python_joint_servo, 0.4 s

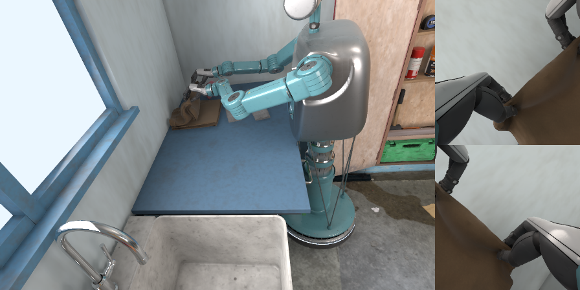R joints 47 30 -38 82 3 -26 41, 713 -204 1008, 69 14 -71, 69 14 71, 2, tips 17 33 125, 22 51 126, 4 49 126. L joints 74 0 -86 66 -16 -71 93, 686 -24 1008, 71 7 -71, -70 -6 -71, 3, tips 15 -33 124, 21 -50 126, 4 -50 126. Torso joints 327. Base. Camera 89 1102 1634, 31 -73 -61, -95 -27 -17
right.servo_j([0.829, 0.516, -0.665, 1.435, 0.060, -0.447, 0.723])
right.gripper.move(0.002)
right.move_thumb(0.017, 0.033, 0.125)
right.move_index(0.022, 0.051, 0.126)
right.move_middle(0.004, 0.049, 0.126)
left.servo_j([1.284, 0.005, -1.502, 1.157, -0.281, -1.240, 1.628])
left.gripper.move(0.003)
left.move_thumb(0.015, -0.033, 0.124)
left.move_index(0.021, -0.050, 0.126)
left.move_middle(0.004, -0.050, 0.126)
torso.move(0.327)
base.move(0.000, 0.000, 0.000)

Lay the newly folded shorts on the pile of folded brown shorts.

right.servo_j([0.781, 0.523, -0.643, 1.471, 0.032, -0.445, 0.732])
right.gripper.move(0.000)
right.move_thumb(0.020, 0.074, 0.104)
right.move_index(0.018, 0.022, 0.110)
right.move_middle(0.005, 0.034, 0.117)
left.servo_j([1.262, 0.012, -1.511, 1.184, -0.301, -1.264, 1.640])
left.gripper.move(0.000)
left.move_thumb(0.020, -0.074, 0.104)
left.move_index(0.018, -0.022, 0.110)
left.move_middle(0.005, -0.036, 0.117)
